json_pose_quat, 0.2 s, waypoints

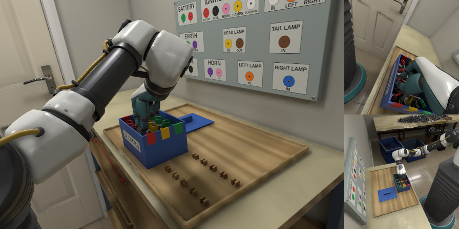R 404 -264 944, -13 15 -98, 37 92 9, 0, tips 15 37 124, 16 53 126, 6 46 63, -10 43 56, -22 42 51. Base. Camera 118 -673 1163, 66 67 -35, 68 -73 -11
{"arm": {"position": [0.404, -0.264, 0.944], "rotation": [0.077, -0.184, -0.978, -0.062], "gripper": 0.000, "thumb": [0.015, 0.037, 0.124], "index": [0.016, 0.053, 0.126], "middle": [0.006, 0.046, 0.063], "ring": [-0.010, 0.043, 0.056], "little": [-0.022, 0.042, 0.051]}, "base": [0.000, 0.000, 0.000]}

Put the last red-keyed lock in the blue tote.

{"arm": {"thumb": [0.015, 0.034, 0.124], "index": [0.016, 0.056, 0.126], "middle": [0.006, 0.045, 0.063], "ring": [-0.011, 0.043, 0.055], "little": [-0.022, 0.042, 0.050]}}
